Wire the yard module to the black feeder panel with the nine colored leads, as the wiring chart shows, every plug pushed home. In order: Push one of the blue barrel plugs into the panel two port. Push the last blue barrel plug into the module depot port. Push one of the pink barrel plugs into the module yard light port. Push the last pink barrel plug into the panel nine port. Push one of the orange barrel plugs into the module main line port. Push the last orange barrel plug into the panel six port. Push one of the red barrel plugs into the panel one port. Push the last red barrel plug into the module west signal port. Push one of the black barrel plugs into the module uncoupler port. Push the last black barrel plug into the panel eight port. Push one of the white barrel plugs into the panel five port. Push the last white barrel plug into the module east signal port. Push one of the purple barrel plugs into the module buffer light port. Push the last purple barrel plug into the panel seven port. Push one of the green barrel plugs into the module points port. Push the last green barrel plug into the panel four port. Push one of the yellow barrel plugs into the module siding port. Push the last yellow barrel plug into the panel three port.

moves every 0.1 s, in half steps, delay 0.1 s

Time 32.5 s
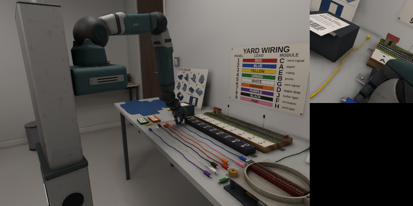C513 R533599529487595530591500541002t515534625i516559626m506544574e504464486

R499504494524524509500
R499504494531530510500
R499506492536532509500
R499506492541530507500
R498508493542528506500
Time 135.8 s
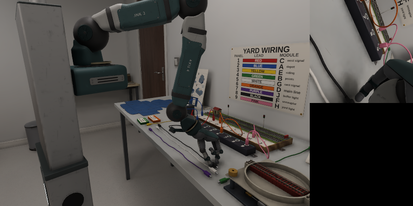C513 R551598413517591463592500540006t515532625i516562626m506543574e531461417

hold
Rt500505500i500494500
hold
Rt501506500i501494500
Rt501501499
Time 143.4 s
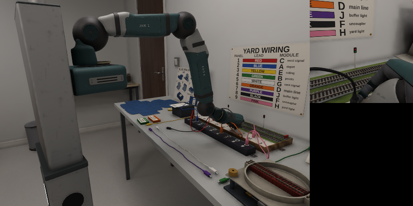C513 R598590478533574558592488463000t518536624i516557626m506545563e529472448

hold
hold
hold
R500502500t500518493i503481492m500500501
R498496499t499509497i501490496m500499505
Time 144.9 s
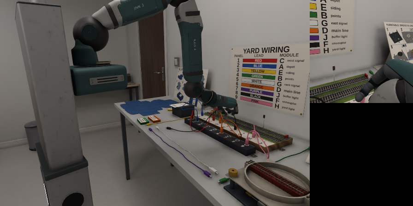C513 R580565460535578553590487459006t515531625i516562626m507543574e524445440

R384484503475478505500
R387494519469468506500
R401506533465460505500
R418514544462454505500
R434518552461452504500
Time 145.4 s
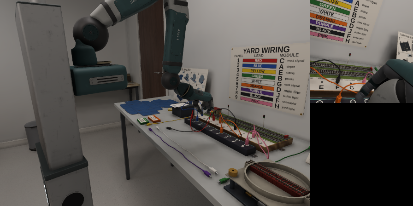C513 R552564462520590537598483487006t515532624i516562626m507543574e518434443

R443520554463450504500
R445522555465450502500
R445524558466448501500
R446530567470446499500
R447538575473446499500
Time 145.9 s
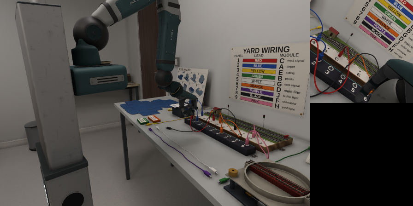C513 R537570475508599512592488537006t515532624i516562626m507543574e512433455

R449548585476448498500
R451554595480450499500
R455558597484454497500
R458556592488460498500
R467546576491470498500
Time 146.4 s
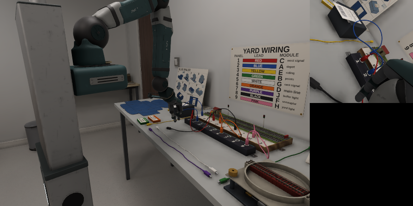C513 R526582494508600497569497573006t515532624i516562626m507543574e506442473

R475532557494478498500
R485516531498488499500
R494506513500496500500
R497500503
hold
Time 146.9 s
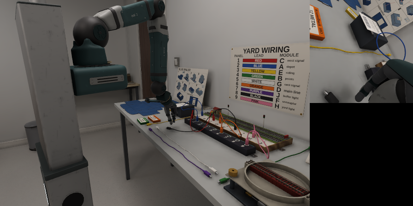C513 R521589506511599493555500584006t515532624i516562626m507543574e502448482

hold
hold
R487522510505506507500
R475542521508512512500
R478550518
R491542508503504503500
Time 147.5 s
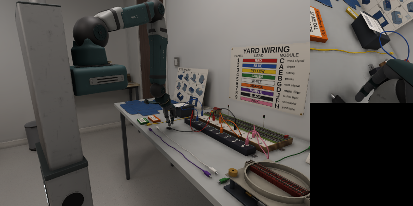C513 R519592507507600495557500582006t515532624i516562626m507543574e501452484

R497524500502502501500
hold
hold
Rt500505500i500495500
hold
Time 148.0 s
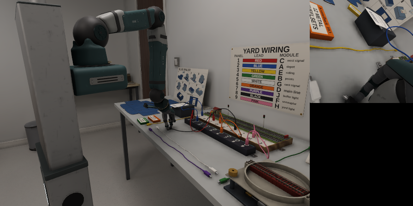C513 R517599509504600497560500580006t515532624i515562625m507543574e502458486

Ri501494500
Rt500501499i500498499
R498504499502502501500t500501499i500497499m500500499
R500504497505512507500
R501502496511526514500
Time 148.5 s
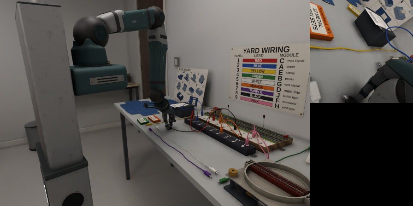C513 R517599509504600498560499580002t515535624i516559626m507544574e502458486

R502502494518536520500m500500499
R503502493522542520500
R503502493523542519500
R503504493526542519500
R502504494529542518500
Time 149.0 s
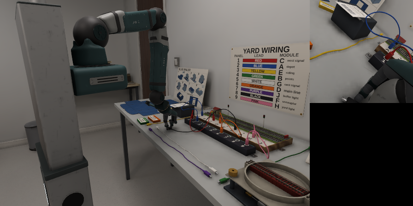C513 R517599509491599515582499557002t514534624i516559626m507544573e504460485

R501506493531540515500
R501506493534538512500
R500508490537538512500
R499508492541536510500
R498510490542532508500
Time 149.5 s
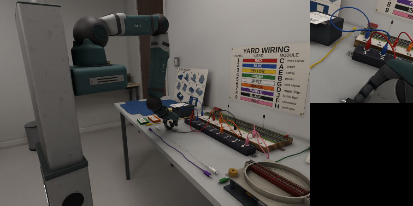C513 R517599509489588546597499525001t515535624i516559626m507544573e506467485

R496510492545530505500
R498510493546526504500
R498510493546522501500
R498510493541518500500
R499508494527510499500
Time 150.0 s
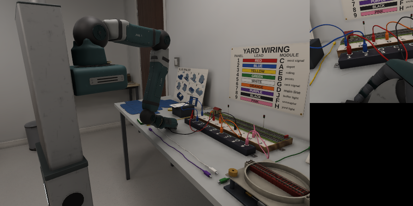C513 R517599508499566575600500502001t516535624i516559626m507544573e507485485

R501504498511504499500
hold
hold
hold
hold
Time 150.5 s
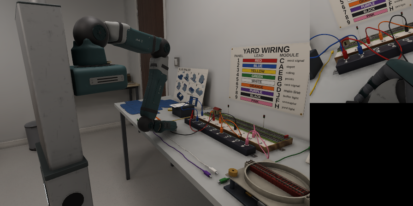C513 R517600508504553585600500495002t516534624i516559626m507544573e507491484

hold
R503466497498500499500t499503499i500497499
R507430488494500495500t499507498i501493498m500500498
R522416461477498484500t501510498i502491497m500500497
R537422432459496472500m500500497
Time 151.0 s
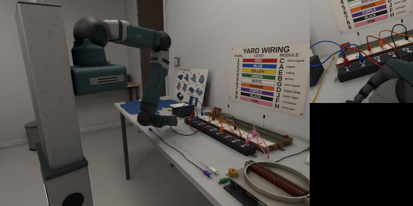C513 R518591506506556583600497495001t515535624i516558626m507544572e508484484

R547430417448494466500m500500497
R549436414445494466500t501509497m500500497
R548440418444492470500i501491497m500500497
R549444421442490473500
R549452427441486475500m500500497
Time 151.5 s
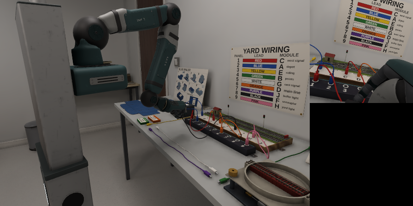C513 R531574483522584549595470510000t515536624i516558626m507544567e518459468

R551460434441482478500
R552466442441480480500
R553472448443478482500m500501498
R554482456441474483500
R554488462442470486500
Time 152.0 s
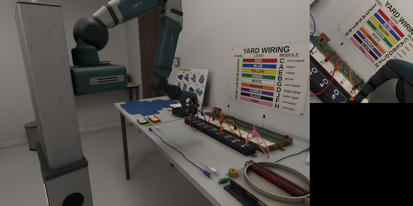C513 R544565466534594507583466544001t515536624i516558625m507545564e517439453

R552494468443470487500
R552498470445468489500
R558502470445468489500
R569510469449470490500
R588528471462480493500
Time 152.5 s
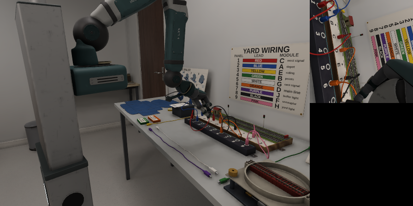C513 R560564457548583473563489577001t515536624i516558625m507545564e516433446

R604546476477492497500
R608556482490502500500
R595560485497506500500
R559562491
R524558499
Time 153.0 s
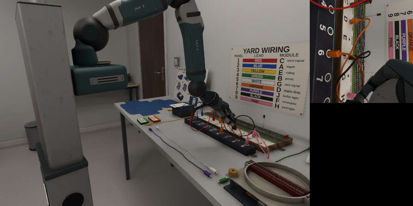C513 R585577451550578462560501580001t515536624i516558625m507545564e524446442

R504536501
hold
hold
R499500502
hold
hold
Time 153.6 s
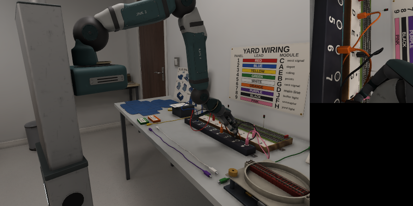C513 R586584451550578462560500580001t515536624i516558625m507545564e527454442

hold
R504506495501500496500
R508510494501500493500
R508512494499500494500
R503512497
R501510498
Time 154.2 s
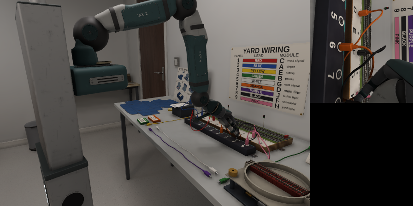C513 R587585450553576462560498580001t515536624i516558625m507545564e528457442

R500510500
R500510500
R497508500
R497508500
R497506500
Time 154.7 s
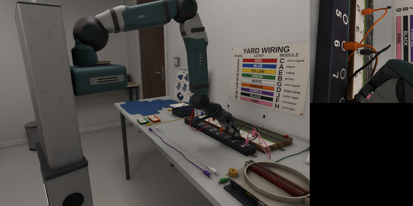C513 R588587450553575462560498580000t514536624i516558626m507545564e529459442

hold
hold
hold
R498504499504502498500t502513496i502487495m500500499
R497506497508506494500t502514496i502486495
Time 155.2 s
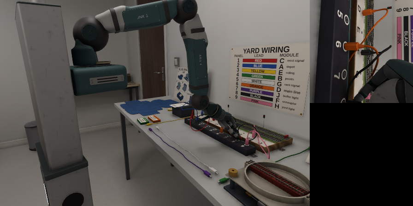C513 R587588450553576462560498580000t514536624i516558626m507545564e529459442

R497506497509506492500
R496506499508506494500
R498506499505504497500
R498506499
Rt503514495i502485494
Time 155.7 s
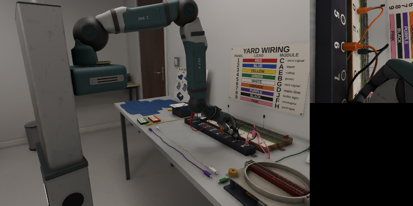C513 R587588450556575465563489577000t513537624i516558625m507545563e529462442

hold
hold
R498506499503502500500t504516494i503482493
R498506499505502497500t504519493i504479492
R498506499504502498500t504520492
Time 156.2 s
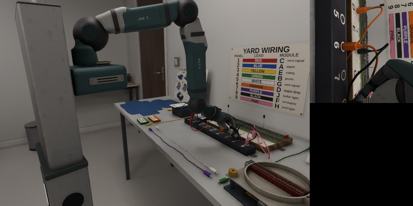C513 R587588450556575465563488576000t513537624i516558625m507545563e530462441

Ri503479491
hold
hold
hold
hold
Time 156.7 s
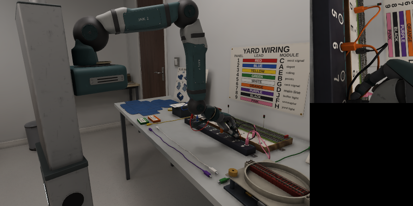C513 R587589450557575466564486576000t512539623i524557626m507545563e530463441

R497508495512508494500
R496510492524514489500
R496512492523514491500
R498514493515508494500
R498516493513508493500
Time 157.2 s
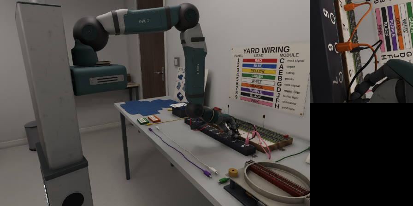C513 R587589450559575472568472568000t510541622i524557626m507545563e530467441

R496516492515508494500
R498514493511506496500
hold
hold
hold
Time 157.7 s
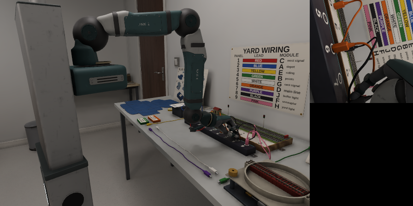C513 R587590450562575477569462561000t508544621i525557626m507545563e531471440

R499508494t508509497i495481492m500500501
R499504494t508499501i494490496m500499505
Rt506488503i492504499m500499509
R501504496t506486503i495507500m499500508
Rt507488502i497509500m499500506
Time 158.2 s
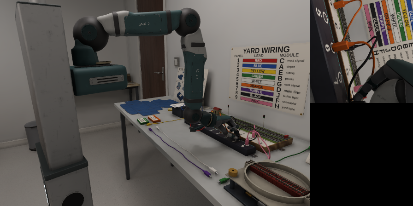C513 R587590449562575476569462561001t511536623i517560625m507544569e531471440

R501500498500500503500t503492501i497507500m500499503
R503494500506504518500i499503500m500500502
R507488501515510533500t503495501i499500500m500500501
R510482500517516539500i501499500m500500501
R510482500518518541500t501500500
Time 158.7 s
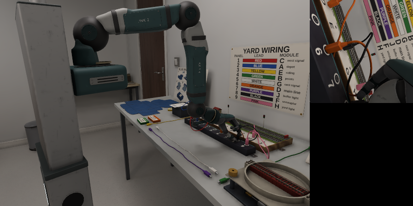C513 R587589449548585478578470556014t516526625i515567626m506544574e530465439

R510482500516520541500t499502500i500499500
R510484500514520540500
R510484500513520539500
R510486498511520534500
R507490498507514523500
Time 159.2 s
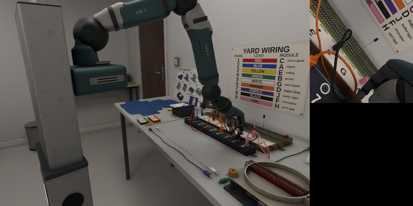C513 R588586449515598485591492540012t515528625i515566626m506543574e528453438

hold
hold
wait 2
Rt500506500i501494500
hold
Rt500506500i501494500
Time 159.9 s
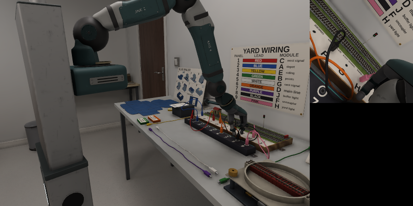C513 R589585449504599487594500534011t515529625i515565626m506543574e527451437

Rt500506500i501494500
Rt499504500i500494500
Rt500503499i500497499
Rt501508497i501492497m500500499
Rt501513495i502488495m500500497
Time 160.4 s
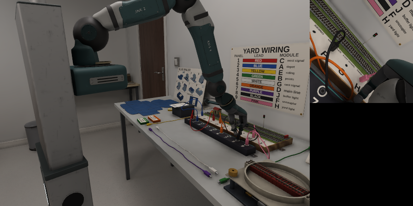C513 R589585449504599487594500534002t515534625i516558626m506543574e527451437

Rt501510497i502491497
Rt500506498i501495498m500500497
Rt499499502i499501502m500500502
Rt499500502
Rt500501501i500499501
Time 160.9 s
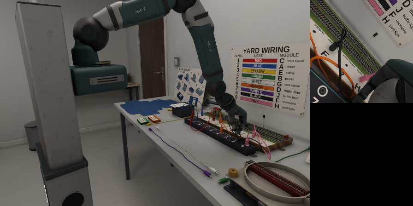C513 R589585449504599487594500534000t515541623i517553624m506544571e527451437

Rt500501500
R499484502t500500499i500499500
R500464503500498500500t500496500i499504500
R508462491494494498500t500493500i499508500
R520478470487486494500t500492500
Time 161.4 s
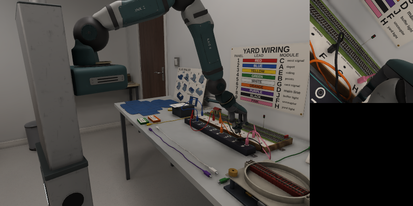C513 R589582449505599487594500534000t515539624i516554626m506544574e526448437

R523500462482484493500i499506500
R522510466487488494500t500497500
R514510480493494497500
R503506490497498497500
hold
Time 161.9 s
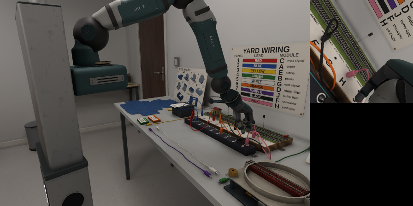C513 R593580442511597477590500543006t515532624i515561626m506544574e527448434

hold
R506496505503506515500t500499500i500502500
R511492512506512531500t500498500i500503500
R514490514506516541500
R513490516506520543500
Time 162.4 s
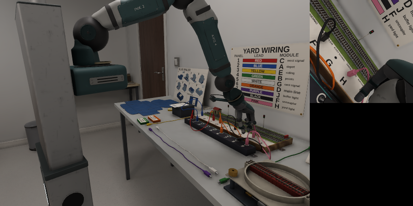C513 R594580443500598479591508540007t515531624i515563626m506544574e527448434

R513494516505522545500
R507504513502520542500
R496532505500514528500
R484556497500508513500
R479556494
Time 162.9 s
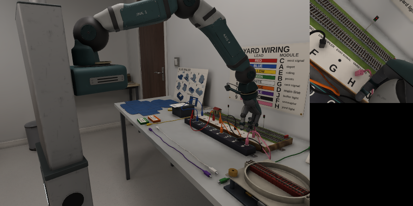C513 R595581446463592485588540526009t515530624i515564626m506544574e529457435

R484540495
R491522495
hold
hold
hold
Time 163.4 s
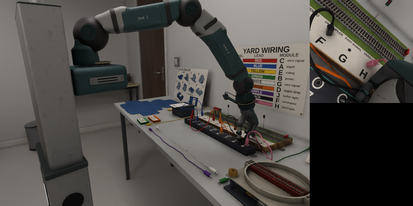C513 R592590445462591485588541524009t515530625i516563625m506544574e531463435

Rt500506500i500495500
R497504500
Rt500506500i500495500
Ri500497500
Rt501505499i501495499
